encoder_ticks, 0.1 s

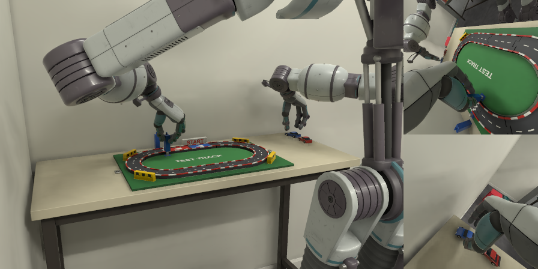R joints 46 32 -50 86 12 -104 112, 719 -297 44, 9 1 -100, 21 -98 1, 45, tips 21 26 153, 30 91 155, 6 91 155. L joints 40 57 -48 99 87 -60 -90, 615 305 74, 42 5 -91, 25 96 16, 11, tips 22 -42 154, 29 -73 154, 5 -74 155. Torso joints 569. Base. Camera -653 627 418, 91 -33 -25, -34 -94 -1
2573,2407,1479,3024,2180,863,3320,45,21,26,153,30,91,155,6,91,155,2508,2702,1503,3170,3036,1367,1024,11,22,-42,154,29,-73,154,5,-74,155,569,0,0,2048

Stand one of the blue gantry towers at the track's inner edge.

2573,2407,1479,3024,2180,863,3320,45,21,25,153,30,90,155,6,91,154,2504,2701,1502,3171,3028,1375,1037,8,21,-44,153,29,-73,154,5,-72,154,569,0,0,2048
